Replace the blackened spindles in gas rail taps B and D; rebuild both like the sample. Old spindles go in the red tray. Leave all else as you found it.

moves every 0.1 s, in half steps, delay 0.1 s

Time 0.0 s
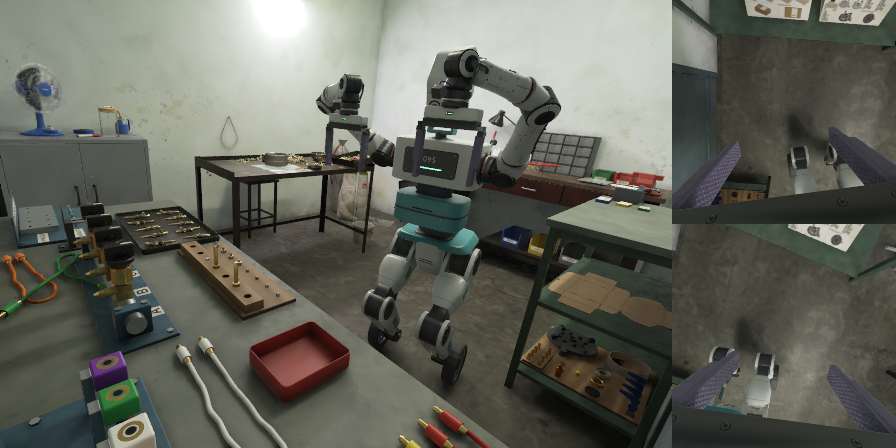C519 R513550551500600500420500560128e495496622 L572539467500600500419500559128e638489497

hold
R500496500 L500496500
R500486500e500486500 L500486500e500486500
R500470500e500468500 L500472500e500468500
R500458500e500458500 L500458500e500458500
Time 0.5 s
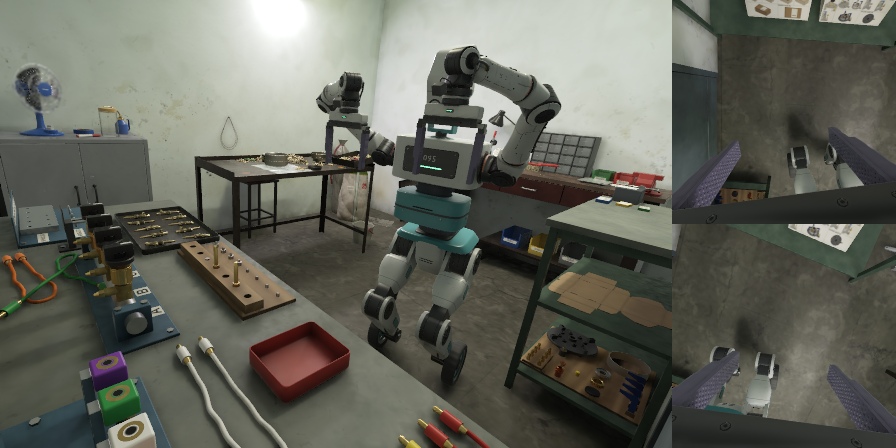C519 R513547550500600500420500560128e495494622 L571537467500600500419500559128e638488497

R500450500e501456498 L500450500e497458501
R500452500e501458498 L500452500e497458501
R500456500e500458500 L500456500e497458501
R500458500e500458500 L500458500e500458500
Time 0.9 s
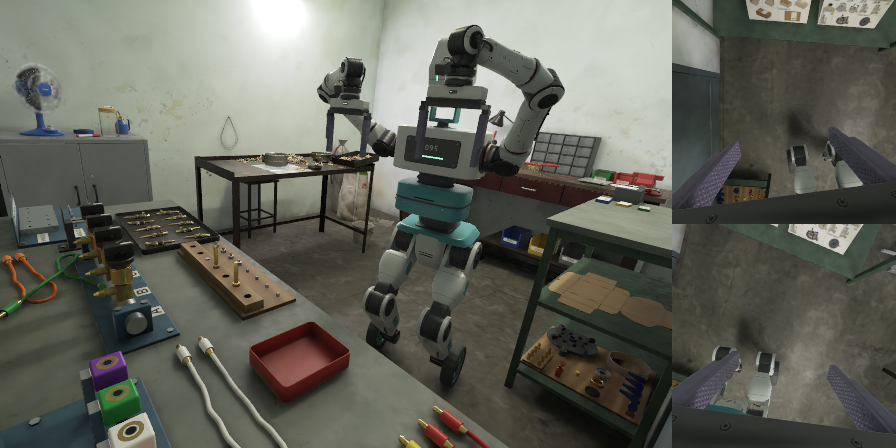C519 R513537550500600500420500560128e495485622 L572526467500600500419500559128e638479497

R500458500e500458500 L500458500e500458500
R500458500e500458500 L500458500e500460500
R500460500e500460500 L500460500e500460500
R500462500e500460500 L500462500e500460500
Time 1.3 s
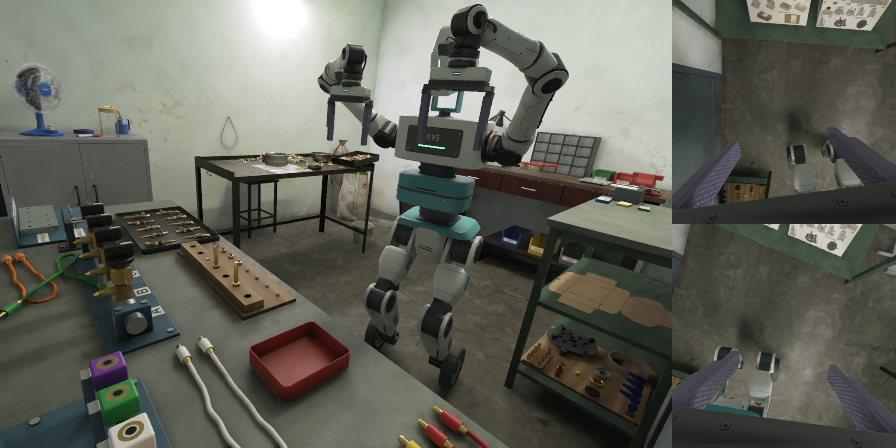C519 R513527550500600500420500560128e495476622 L571517467500600500419500559128e638470498

R500462500e500460500 L500462500e500460500
R500466500e499462502 L500466500e503462499
R500478500e497468501 L500478500e506466496
R500492500
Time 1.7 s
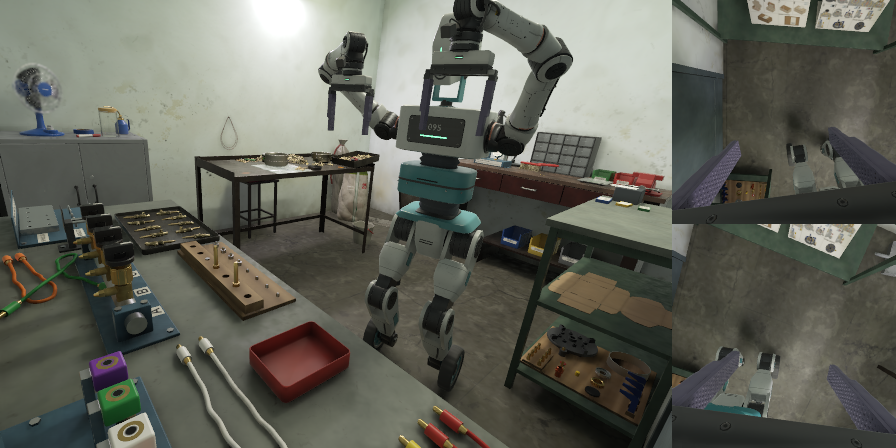C519 R513519550500600500420500560128e495467622 L572509467500600500419500559128e638461498

hold
L500500500
hold
hold
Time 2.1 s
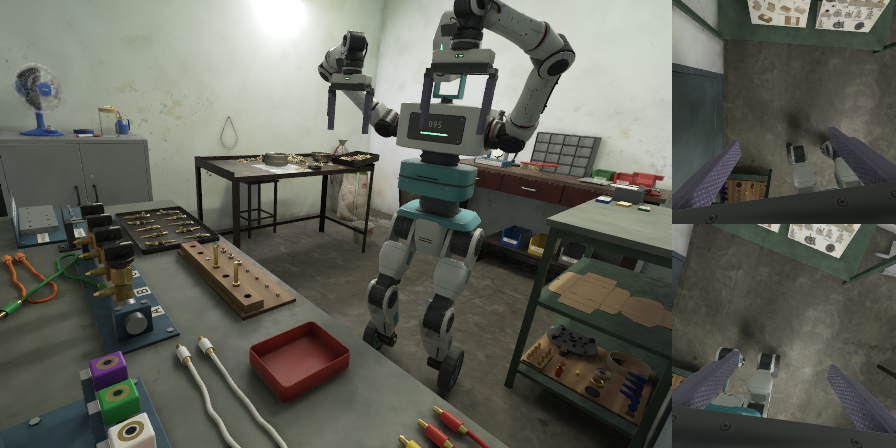C519 R513519550500600500420500560128e495465622 L572509467500600500419500559128e639459497

hold
B504500500
B512500500
B520500500
B527500500
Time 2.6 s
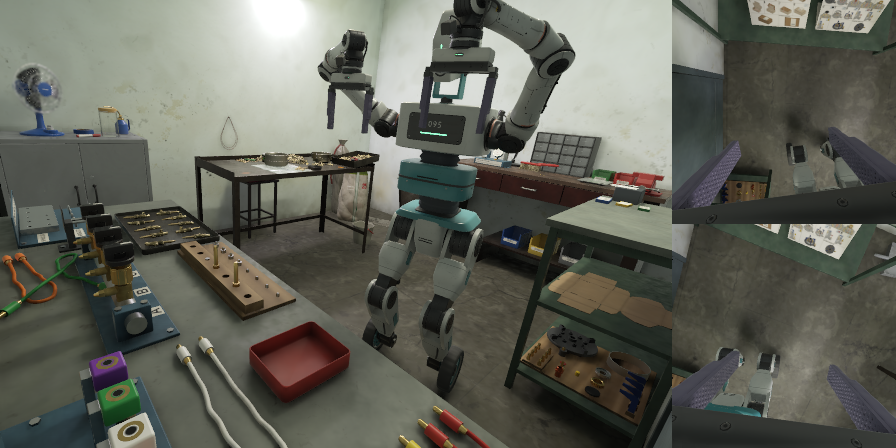C519 R512519549500600500420500560128e494465620 L571508466499600500419500559128e637459495

B534500500
B540500500
B546500500
B552500501
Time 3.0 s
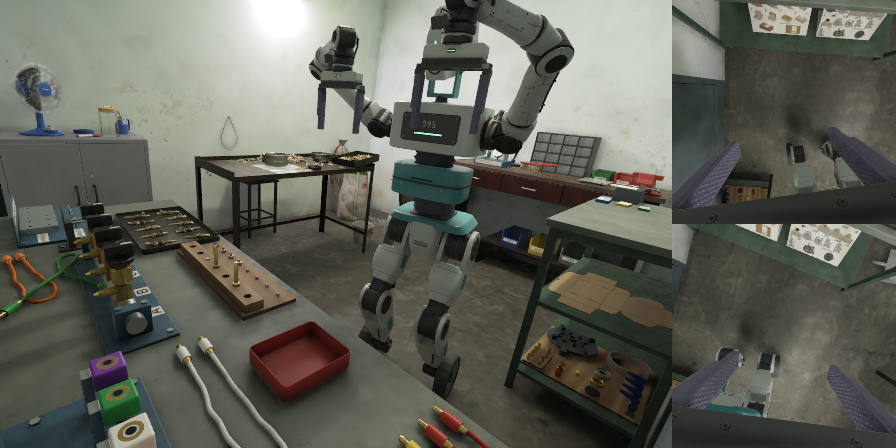C519 R503519537500600500420500560128e485465609 L562508454499600500419500559128e629459484

B557500501
B561500500
B564500500
B567500500
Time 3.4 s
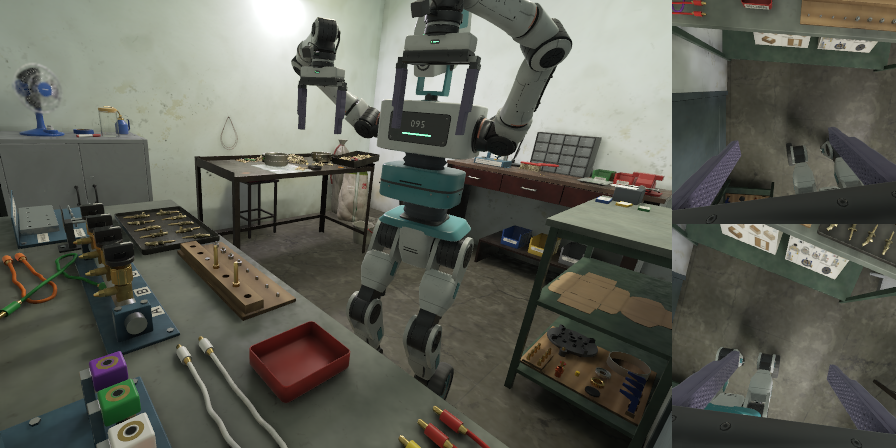C519 R488519517500600500420500559128e470465589 L547509434500600500419500559128e614459464

B568500500
B569500500
B570500501
B570500501
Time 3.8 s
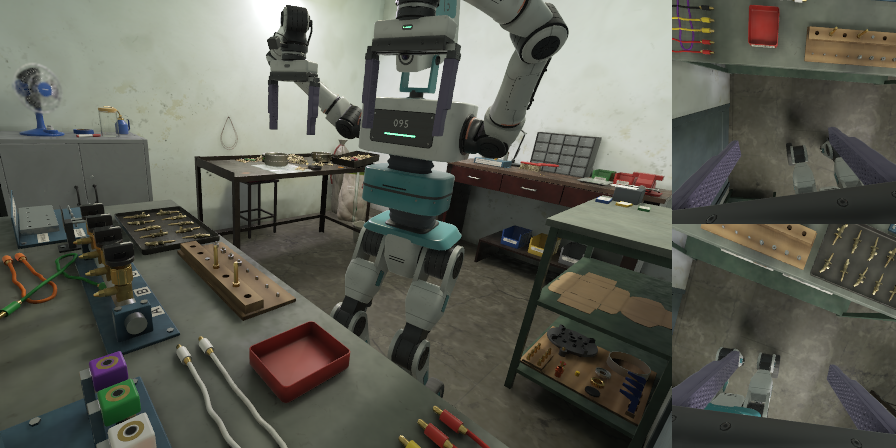C519 R470519493500600500420500559128e452465564 L529509410500600500419500559128e596459439

B568500500
B565500500
B562500500
B558500500
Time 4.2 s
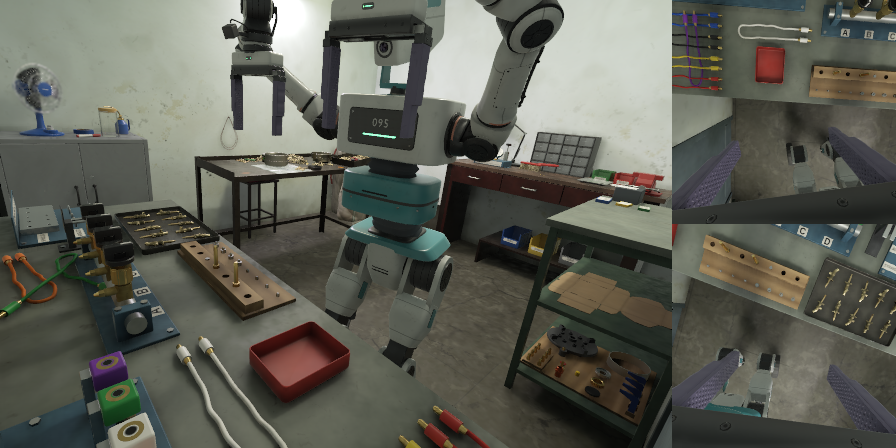C519 R452519468500600500419500559128e434465540 L511509385500600500419500559128e578459415

B554500500
B548500501
B542500501
B536500500
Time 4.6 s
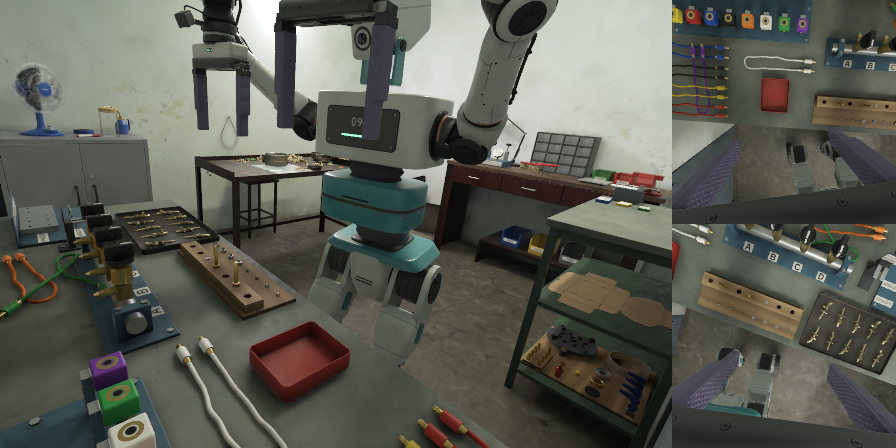C519 R438519448500600500419500559128e420465520 L497509365500600500419500559128e564459396

B530500500
B523500500
B515500500
B507500500
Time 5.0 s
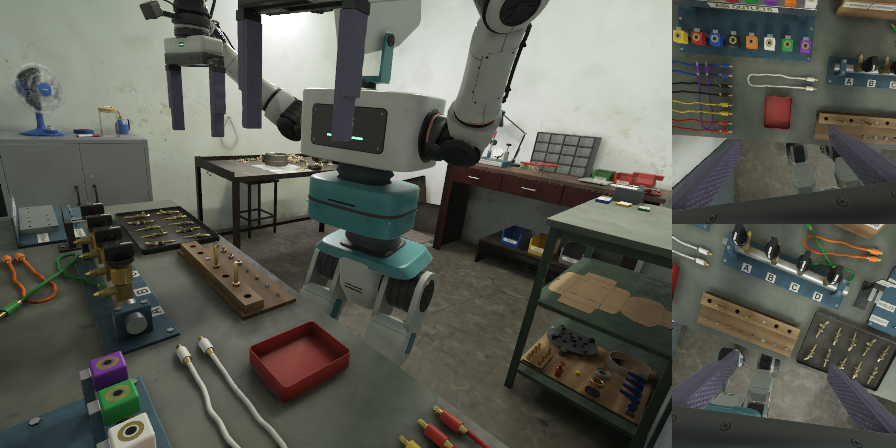C519 R430519437500600500419500559128e411465509 L489509354500600500419500558128e556459385

hold
hold
hold
hold
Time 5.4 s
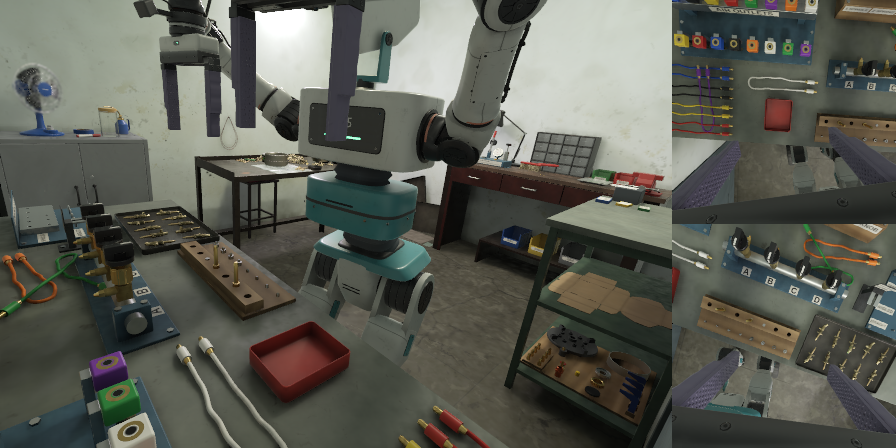C519 R429519436500600500419500559128e410465508 L488509353500600500419500558128e555459383

R499502497 L501500498
R496506488 L512500490500496500500
R490512471500502500460 L528500476500490500500
R481522446500506500460 L550500457500484500500
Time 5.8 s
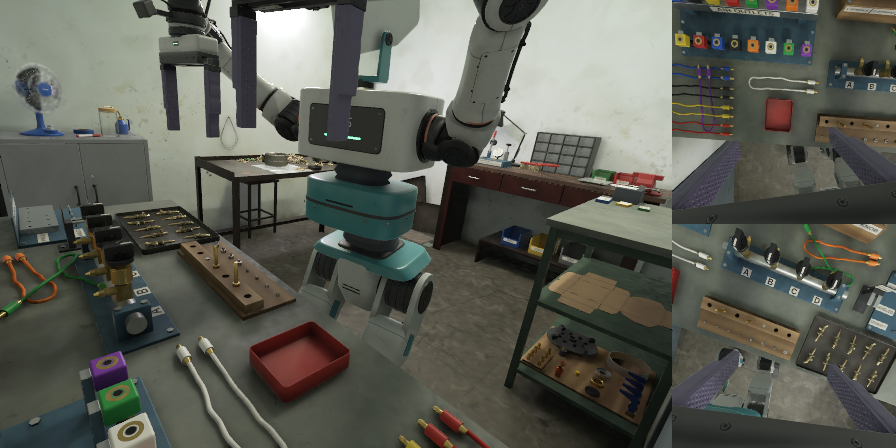C519 R429519435500600500419500559128e410465507 L489509352500600500418500558128e555459383

R474532426500510500460 L568500442500480500500e543504488
R470540414500510500460 L577500441500476500500
R469542412499510502460e514510422 L581500447500476500500e552518481
R469542412499510502460e518514423 L584500450500476500500
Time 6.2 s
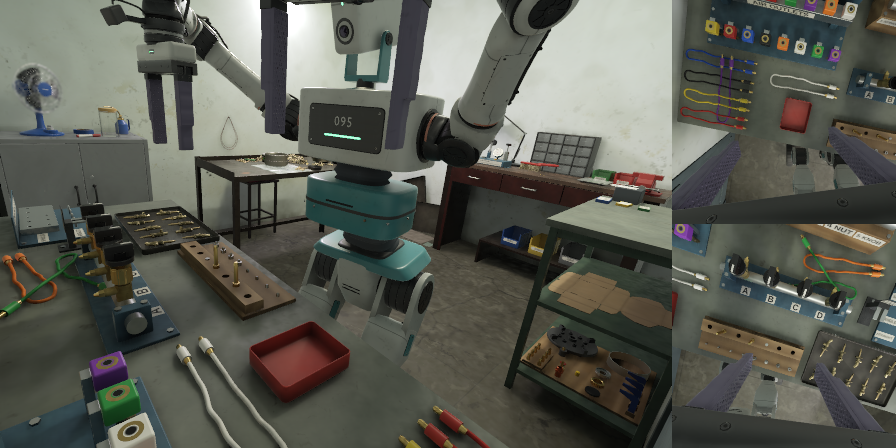C519 R423526420501600501423500564088e411467493 L502509341499600500411499545128e564460380

R469544412497510501460e516524421 L586500451500476500500
R468548414497510501463e516532421 L587498455499476497500
R469552416497510501500e519538420 L589500462499476497500
R473556424497510501500e521540425 L592500466500476500500
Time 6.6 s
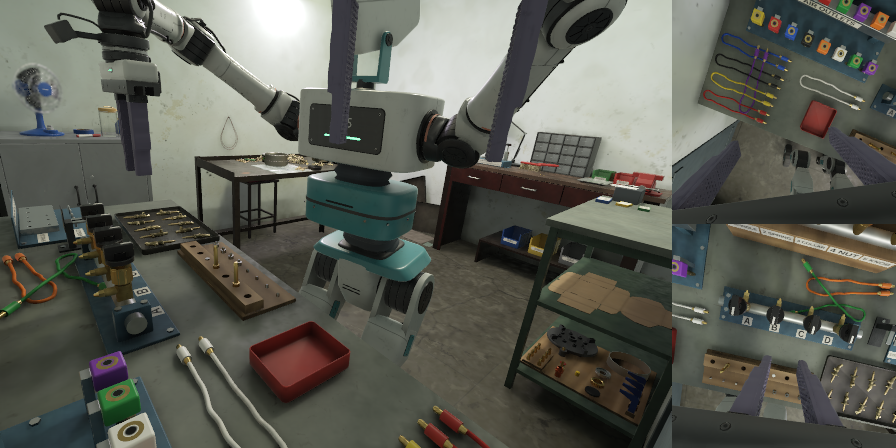C519 R416536401500600501428500570030e415472475 L522509331499600500404499527128e576463378

R476560433499510502500 L592500470500476500500
R484552458499508502500 L593500474500476500500
R492538480497504501500 L589500479501478498500e552526498
R498518495 L571498486501484498500e537524497
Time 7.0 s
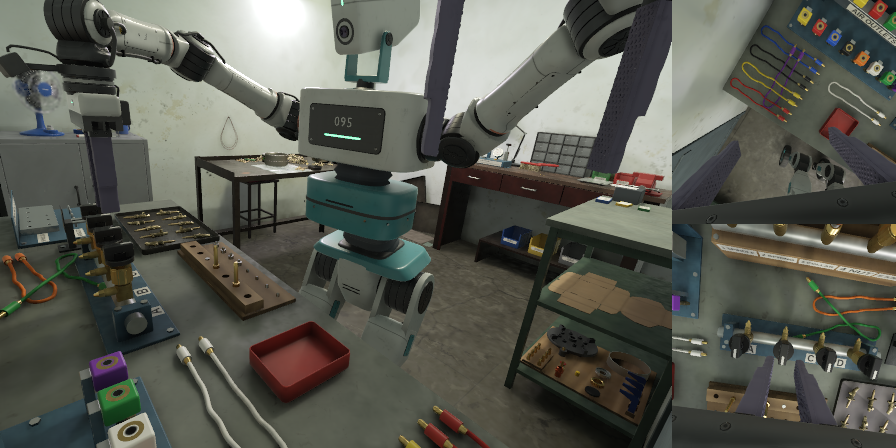C519 R411548387500600501433499575030e419481461 L542509323499600500400499509128e588466378

L548500492499488497500e525510503
R498500499 L522500498
R498498499
L500500500500500500500
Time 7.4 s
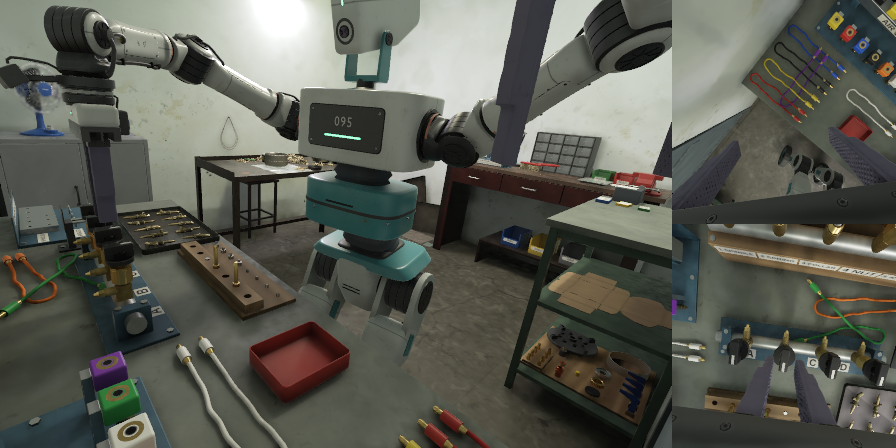C519 R411551386500600500434500575030e419482461 L553509322500600500400500500128e595469378

hold
R500504500
R500522500 L498498499
R500542500
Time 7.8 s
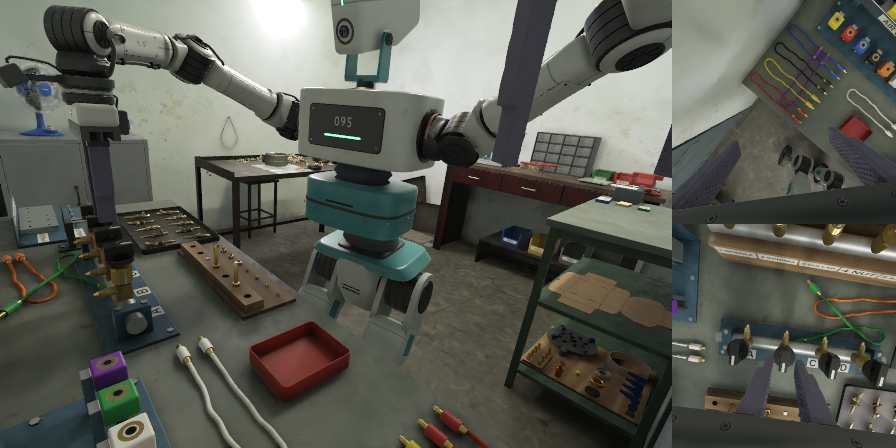C519 R411551386500600500434500575030e419482461 L553509322500600500400500499128e595469378

R500536500
R500520500500500500470
R500508500
R500504500
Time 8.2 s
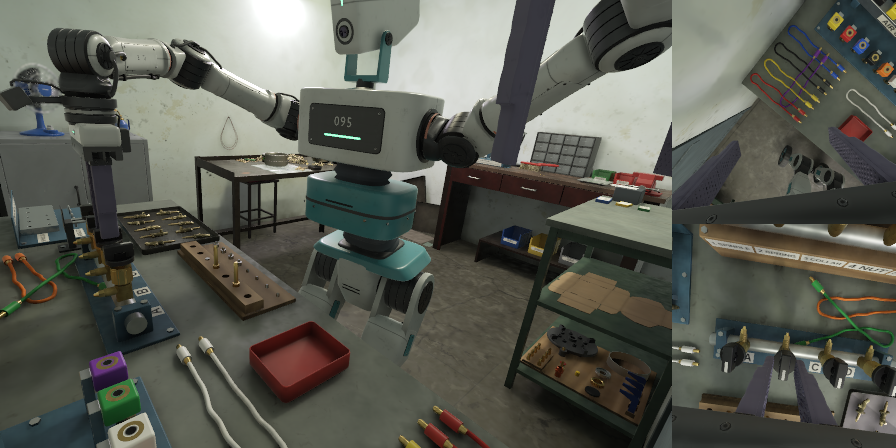C519 R411558386500600500434500575030e417485461 L553509321500600500400500500128e594469378

R500502500
hold
hold
hold
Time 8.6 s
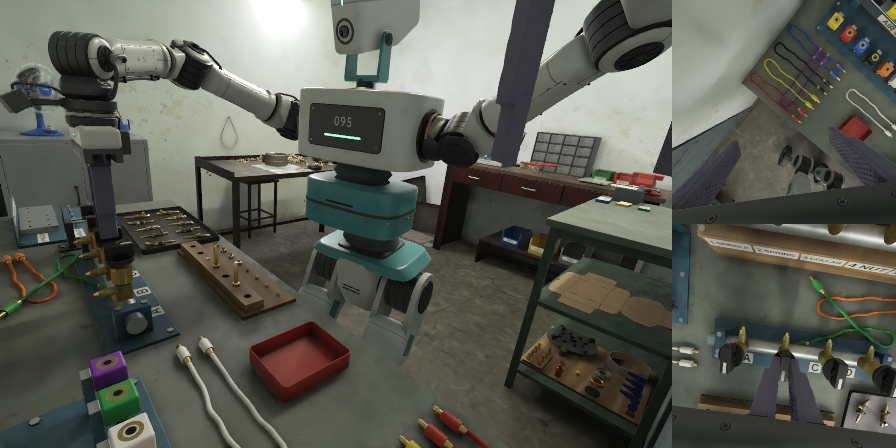C519 R411558386500600500434500575013e417485461 L553509321500600500400500500128e594469378

hold
R501482498
R501464498
R501446498 L502500501
R502456501
R500478500
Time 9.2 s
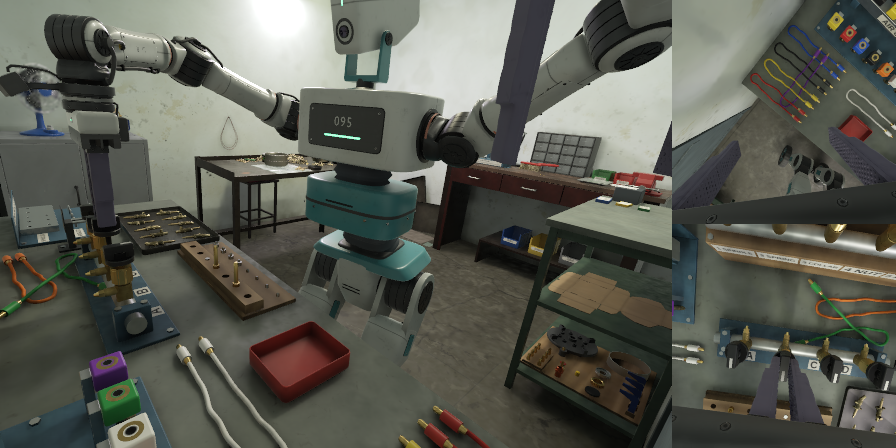C519 R411552386500600500434500575013e418483461 L553508322500600500400500500128e594469378

hold
hold
R503490503
R507480511
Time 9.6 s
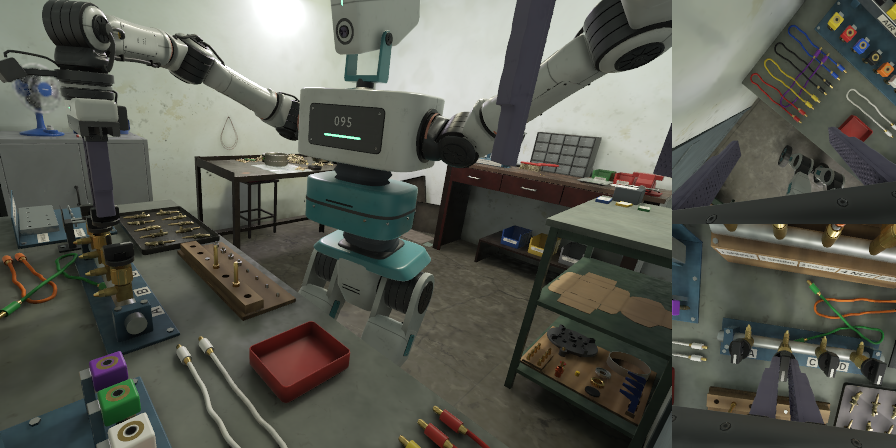C519 R411549386500600500434500575013e419482461 L553509321500600500400500500128e595469378

R516482532
R525496554e475470555
R520518572e466476569
R516540578e461492571
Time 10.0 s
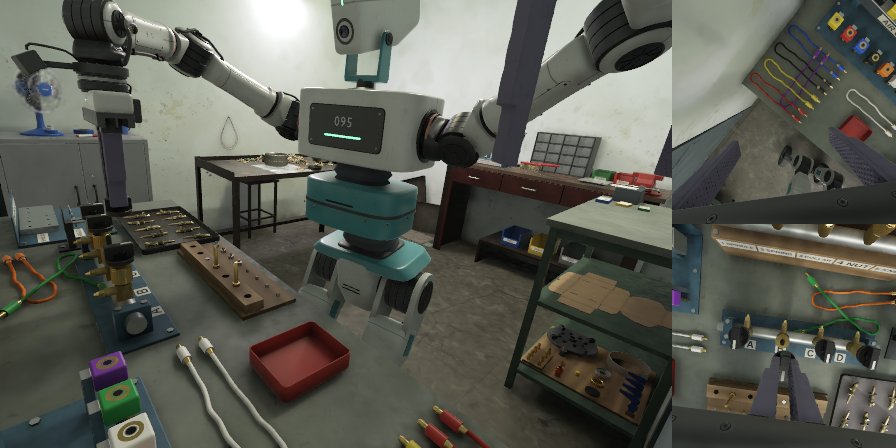C519 R414546393499600500434500575013e416477468 L553509321500600500400500500128e595469378

R506558575e462506563
R501570566e466516551
R497580554e471524538
R497586544e476528525
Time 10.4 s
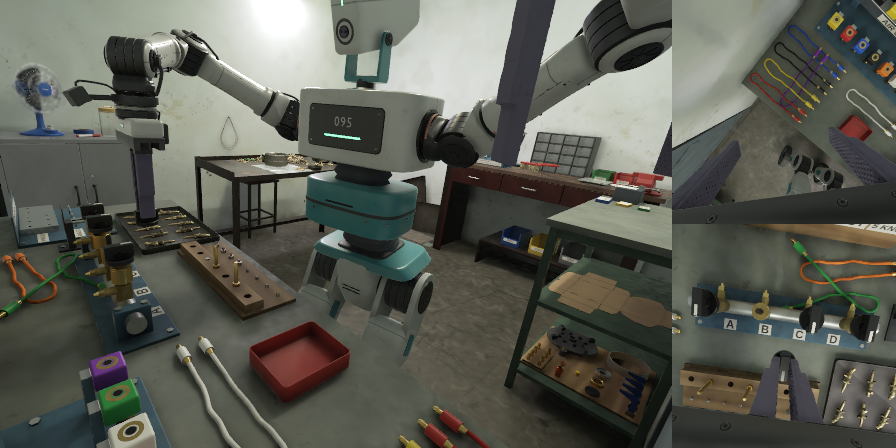C519 R416558409500600499434500575013e408477483 L553509321500600500400500500128e594469378

R495588530
R497588520e479548505
R498572512e483548500
R499552504
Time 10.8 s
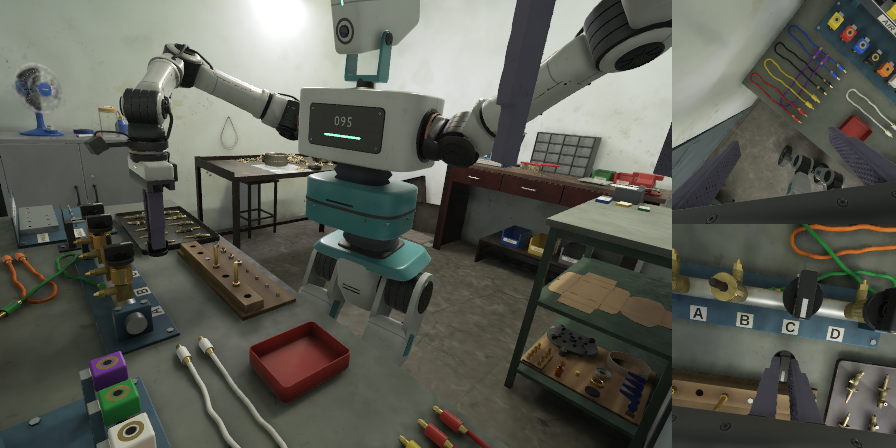C519 R416577416500600500434500575013e403486486 L553509321500600500400500500128e595469378

R500528500
R500514500500500500527
R500506500
hold
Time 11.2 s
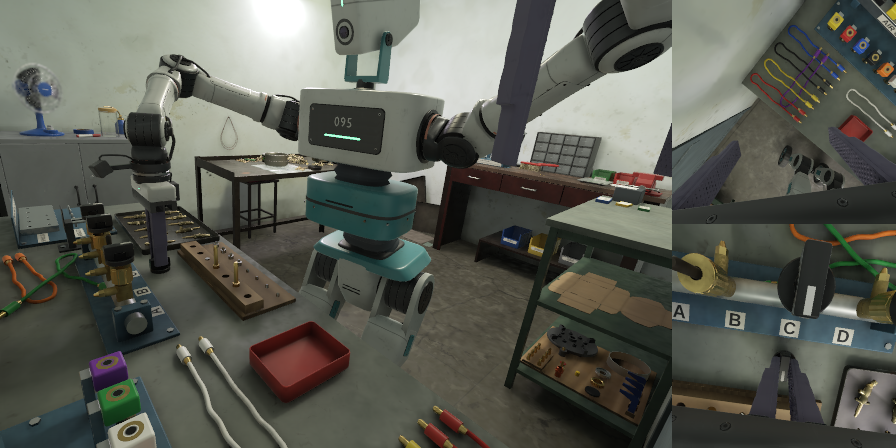C519 R415585417500600500434500575013e402490485 L553509321500600500400500500128e594469378

R500502500
hold
hold
hold
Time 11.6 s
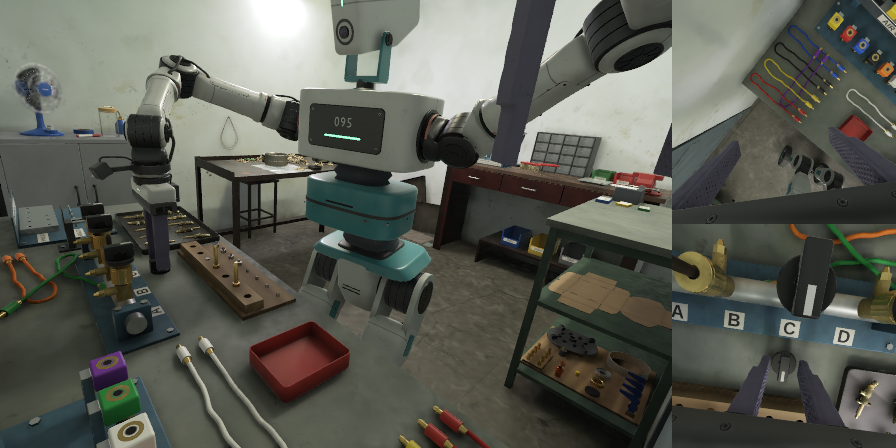C519 R415586417500600500434500575040e402490485 L553509321500600500400500500128e594469378

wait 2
R500484500
R501466498500506500500
R500446496500528500500
R501434492500554500500
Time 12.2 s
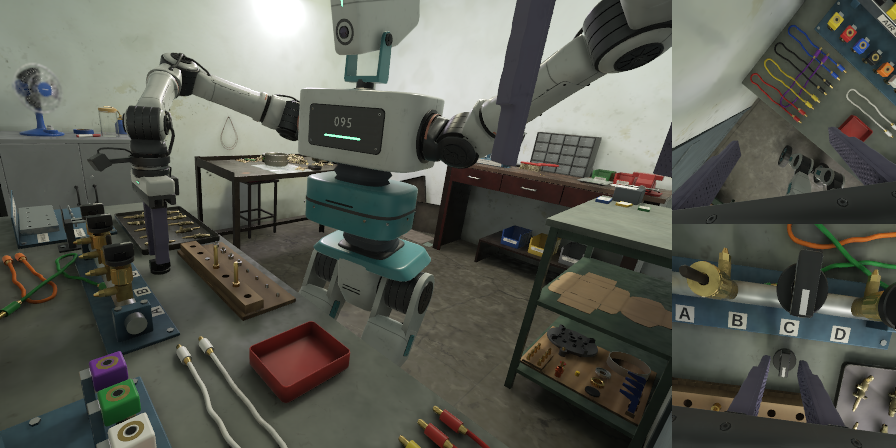C519 R415581417500600500438500578040e402489486 L553509321500600500400500500128e594469378

R504434484500580500500e517460494
R504442478502598501500e523458483
R504450472502604501500e526464476
R502456467500604500500e527468474
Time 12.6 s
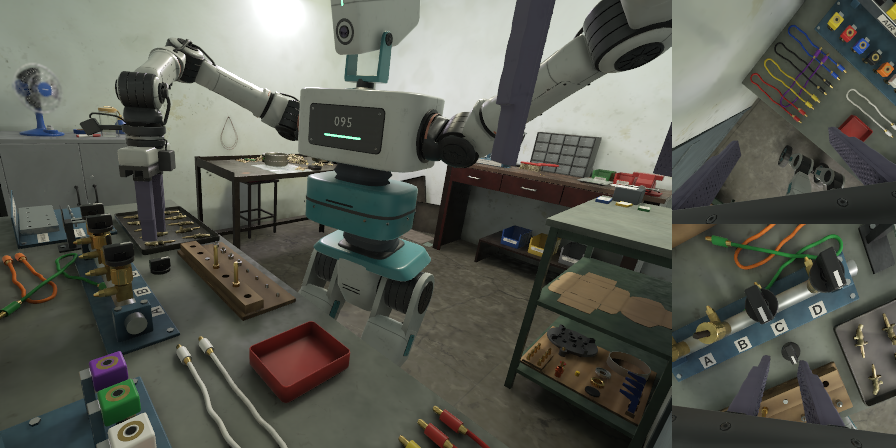C519 R416567413500600500497500600040e405481485 L553509321500600500400500500128e594469378

R502460460500606500500e519486471
R501464456500606500500e519494466
R498472454500604500500e525490460
R495474451500604500500e530490458
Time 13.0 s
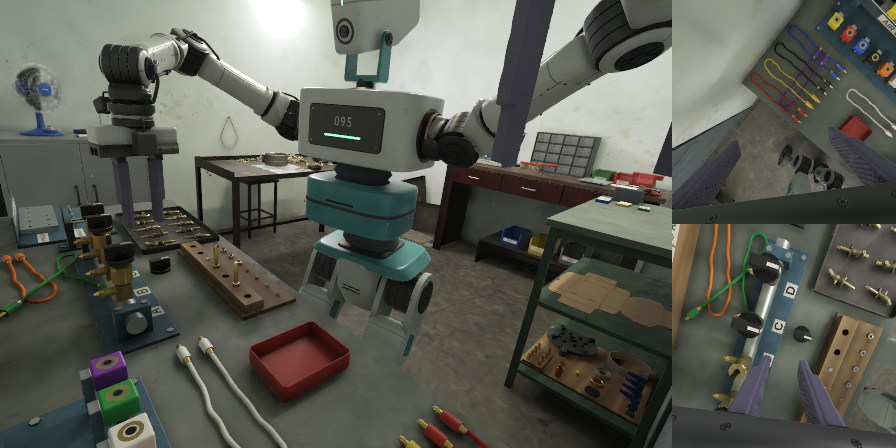C519 R416558404500600501570499572040e410477478 L553509321500600500400500500128e595469378

R492480448499606502500e525506456
R488490446499606502500
R483502447499604502500
R479514452499604502500e520528456
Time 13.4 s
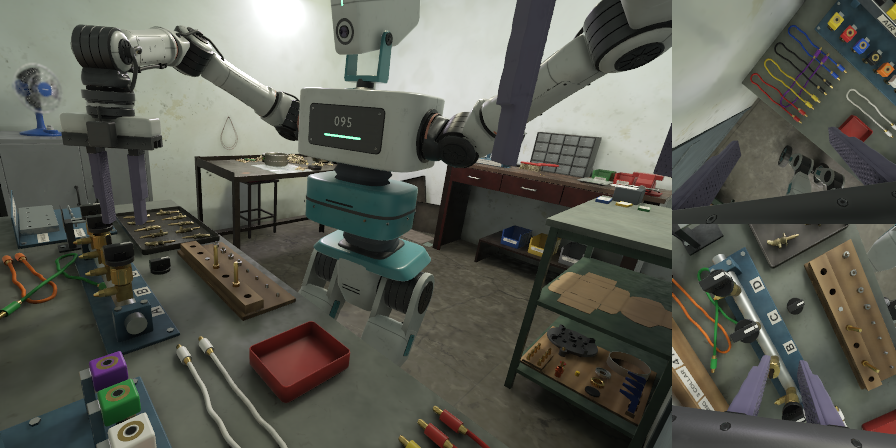C519 R414555392500600501600500499040e416477468 L553509321500600500400500500128e595469378

R484532468497604501500e504534472
R488546485497600501500e493532489
R495550496500588500500
R498548499500570500500
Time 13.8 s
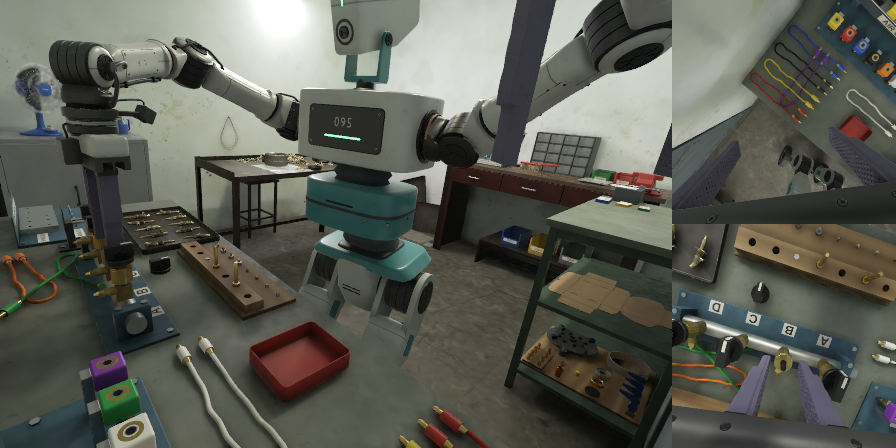C519 R411562386500600500571500430040e418484461 L553509321500600500400500500128e594469378

R500536500499540502500
R500520500499512502460
R500508500
R500504500
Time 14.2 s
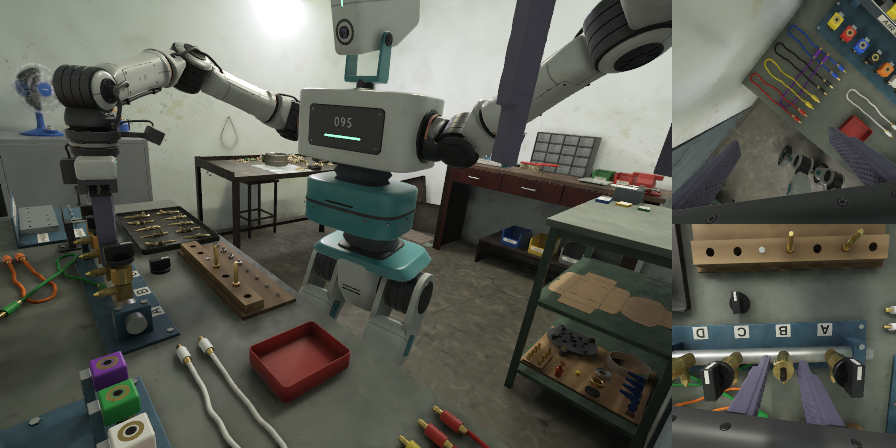C519 R411569386500600500552500414040e418487460 L553509321500600500400500500128e594469378

hold
hold
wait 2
R500500500500456500500
R500498500501410498500
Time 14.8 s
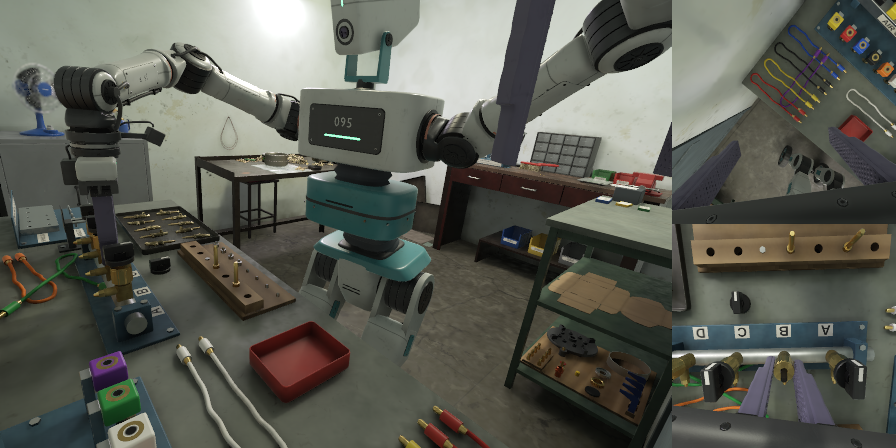C519 R411569387500600500555501417027e418487460 L553509321500600500400500500128e594469378

R500498500501392498500
R501498498498392499500
R501498498498394499500
R500498500501394498500
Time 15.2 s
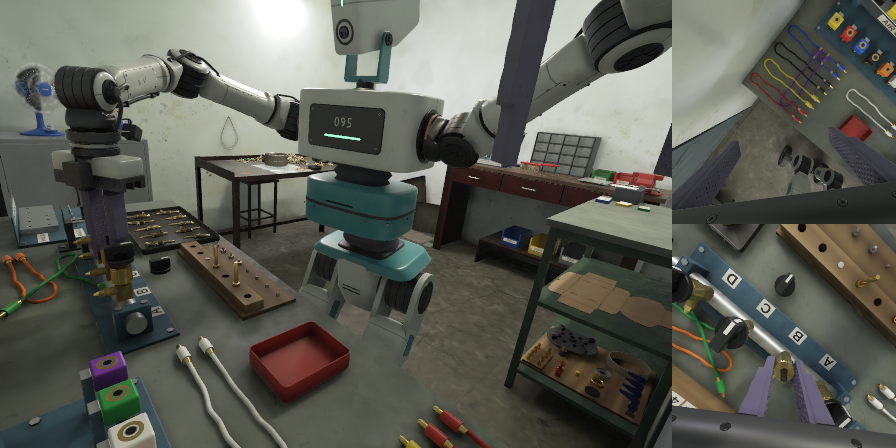C519 R411569387500600500598500482027e416490460 L553509321500600500400500500128e594469378

R500498500501392498500e497506501
R500498500500392500500
R500498500500394500500
R500498500501394498500
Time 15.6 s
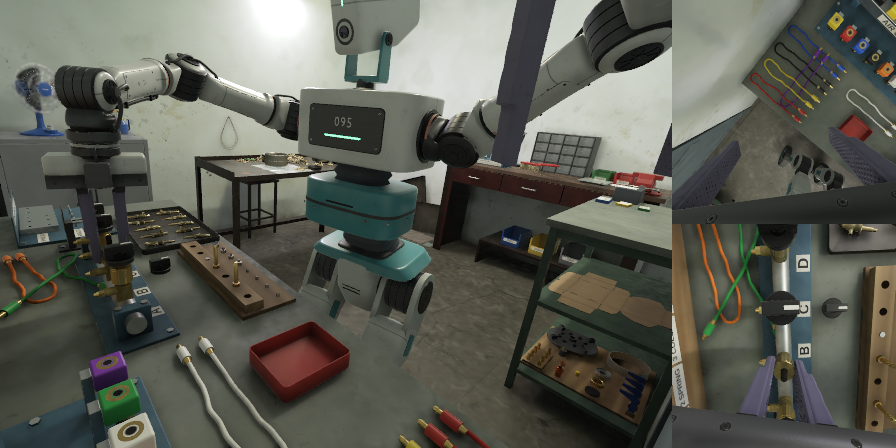C519 R411569387500600500581500559027e415492461 L553509321500600500400500500128e594469378

R500498500500394500500
R500498500500394500500
R500498500501392498500
R500498500500392500500e498504499
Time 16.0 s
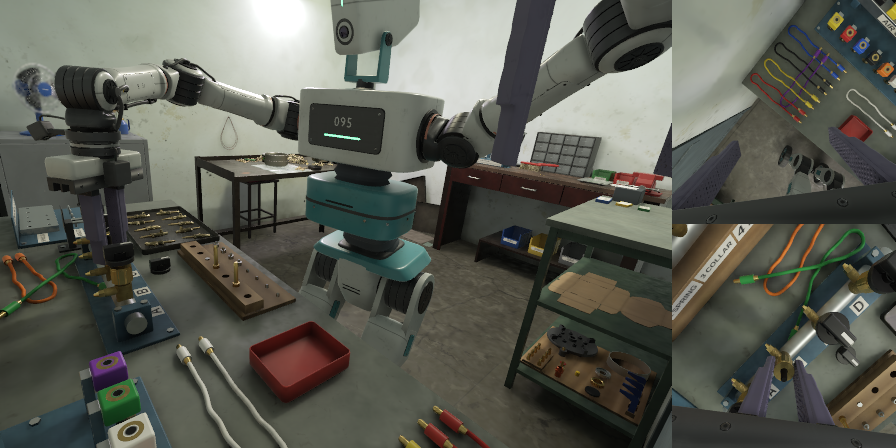C519 R411569387500600500513500599027e414494461 L553509321500600500400500500128e594469378

R500498500500394500500
R500498500500394500500
R501498498500394500500
R501498498500400500513
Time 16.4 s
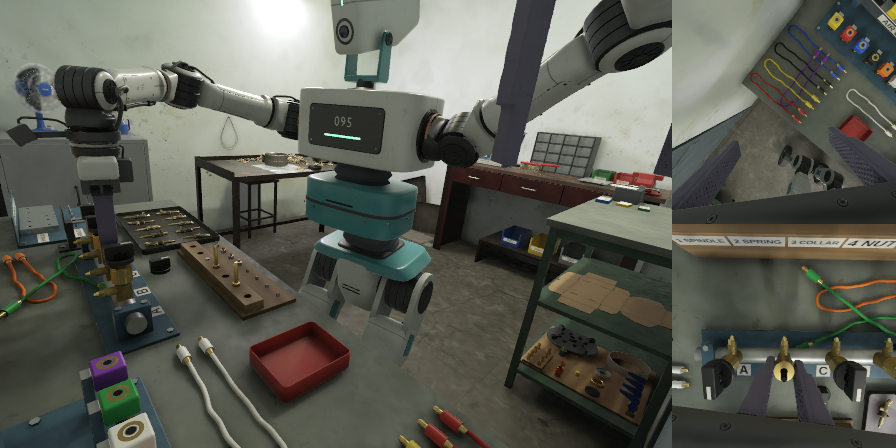C519 R411569387500600500437500577027e413496462 L553509321500600500400500500128e595469378

R501498498500432500500
R500498500500468500500
R500500500500490500500
R500502500500498500500
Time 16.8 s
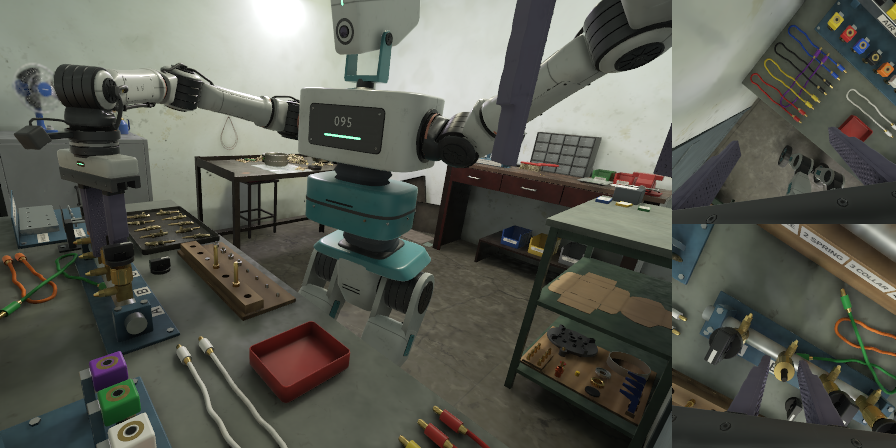C519 R411569386500600500410500544040e413497461 L553509321500600500400500500128e595469378

hold
hold
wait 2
R500500500500550500500e503492499
R500500500500598500500
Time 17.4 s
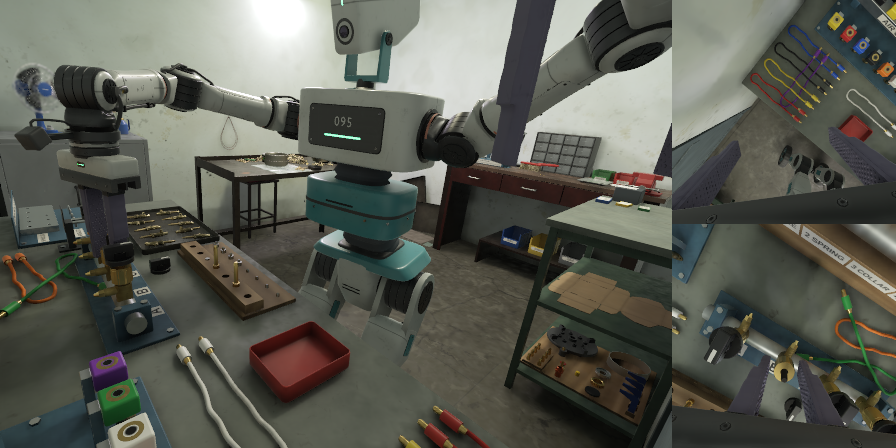C519 R411569386500600500412500548040e413498461 L553509321500600500400500500128e595469378

R500500500500614500500
R500500500500616500500
R500500500500618500500e504486500
R500500500500618500500
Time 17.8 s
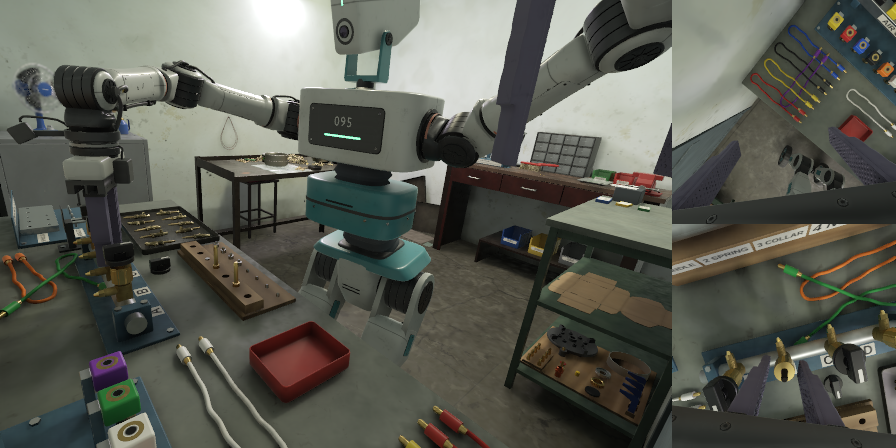C519 R411569386500600500480500598040e413496461 L553509321500600500400500500128e595469378

R500500500500616500500
R500500500500616500500
R500500500500616500500
R500500500500616500500e506486500
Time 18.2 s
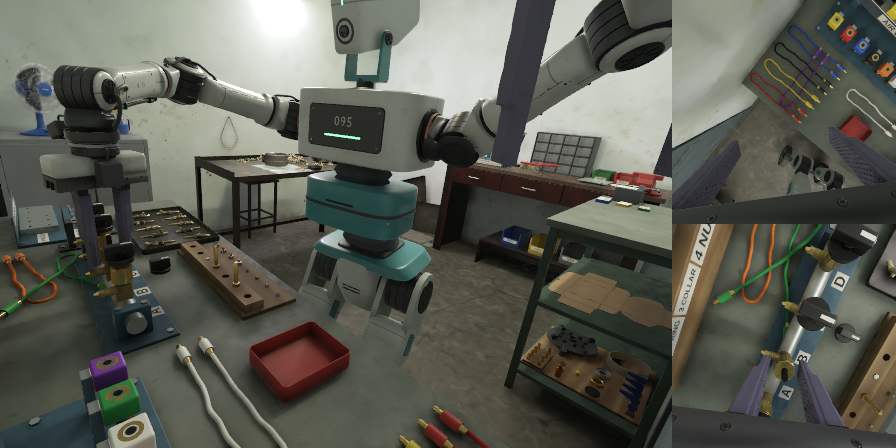C519 R411569386500600500564500577040e414493461 L553509321500600500400500500128e595469378

R500500500500618500500
R500498500500618500500
R500498500500616500500
R500500500500616500500
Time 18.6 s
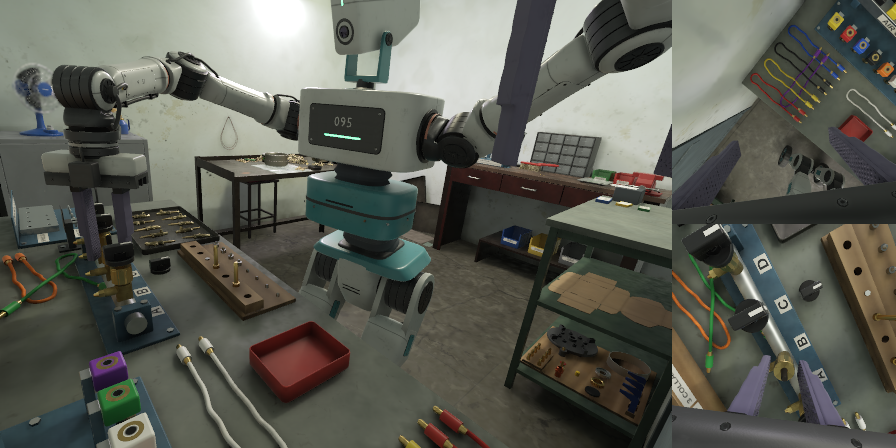C519 R411569386501600500600499498040e415491460 L553509321500600500400500500128e595469378

R500502500499616502500e510482497
R500500500499616502500
R500498500500616500500
R500500500501616498500e501500498
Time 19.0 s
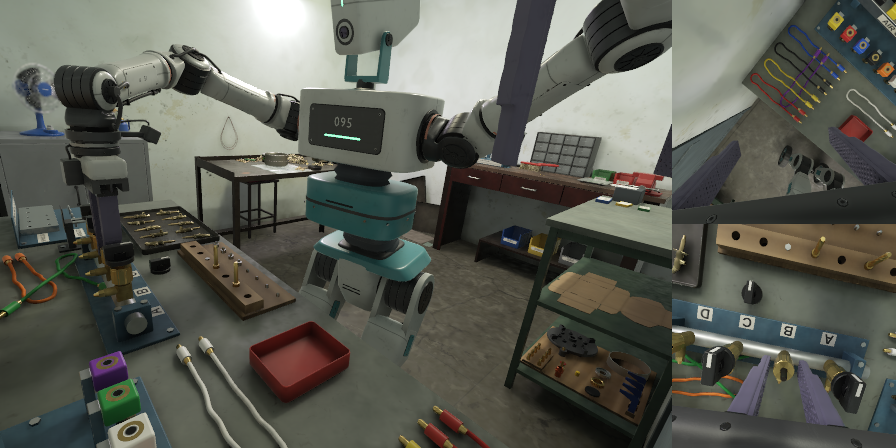C519 R411569386500600500562500421040e417488460 L553509321500600500400500500128e594469378

R500500500500618500500
R499502502500618500500e496504500
R502500501500616500500
R500500500502616501500e503502499
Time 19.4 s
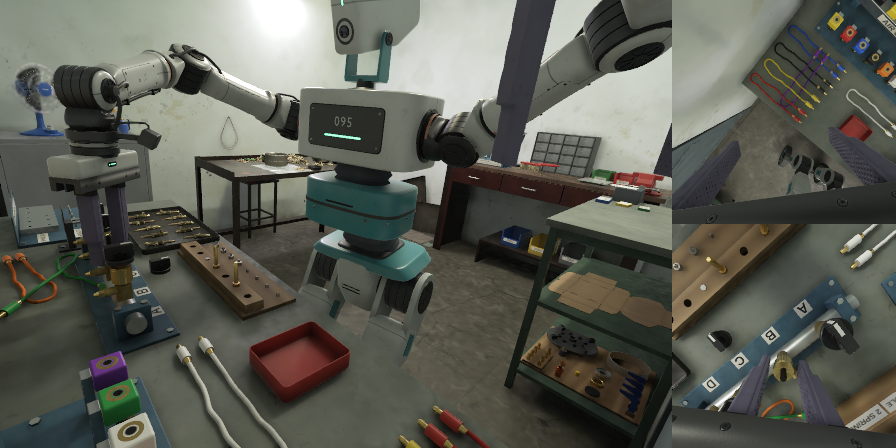C519 R411569386500600500478500403040e417487460 L553509321500600500400500500128e595469378

R500498500502616501500
R500500500500610500460
R500500500500574500500
R500500500500524500500
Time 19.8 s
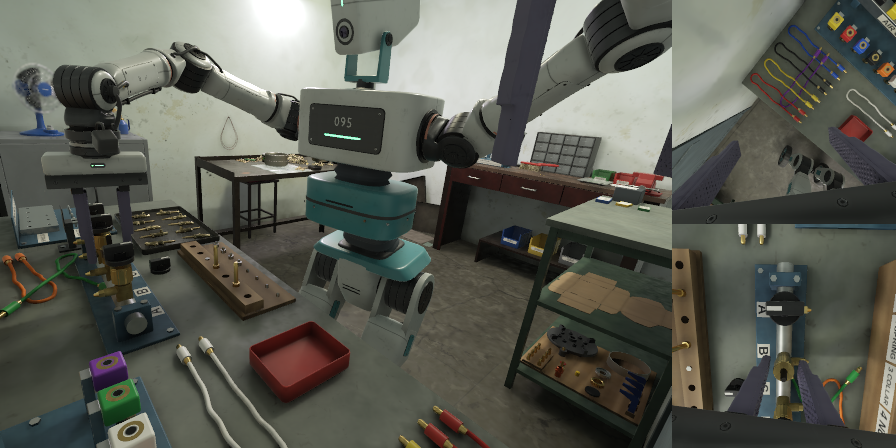C519 R411569386500600500413500450040e418486460 L553509321500600500400500500128e594469378

R500500500500462500500
R500500500500410500500
R500500500500386500500
R500498500500382500500
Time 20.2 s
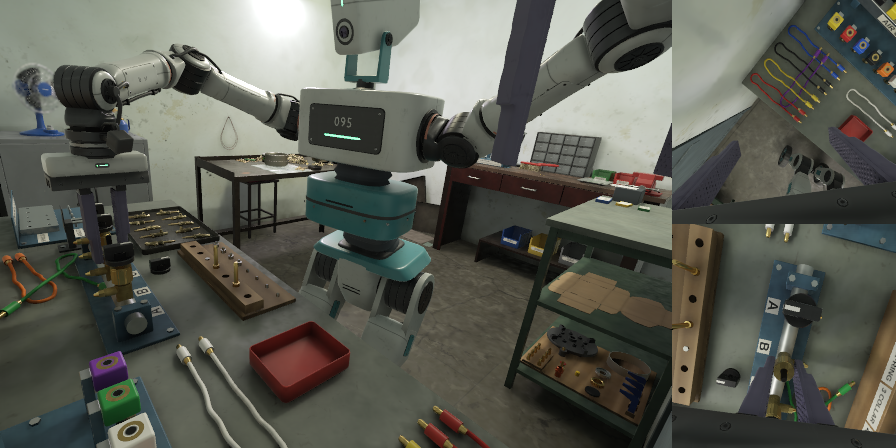C519 R411569386500600500439500421027e417487460 L553509321500600500400500500128e594469378

R500498500500384500500
R500498500500384500500
R500498500501384498500
R500498500501384498500
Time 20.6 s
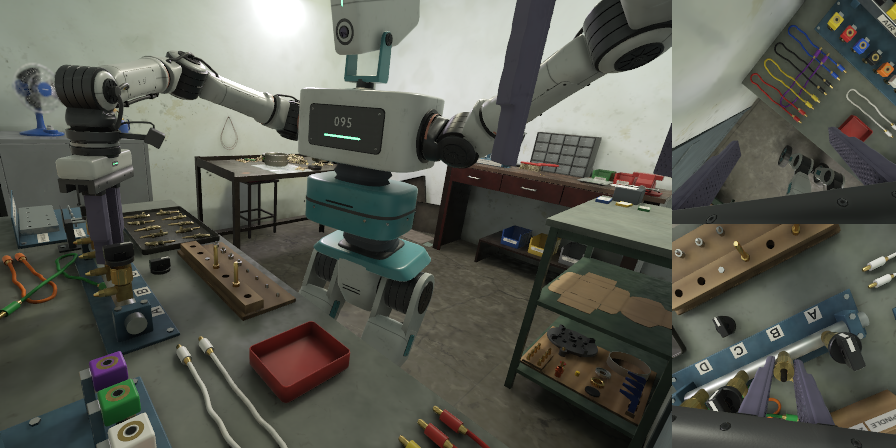C519 R411569387500600500523500403027e415490461 L553509321500600500400500500128e594469378

R500498500500382500500
R501498498500382500500
R501498498501384498500
R501500498500384500500
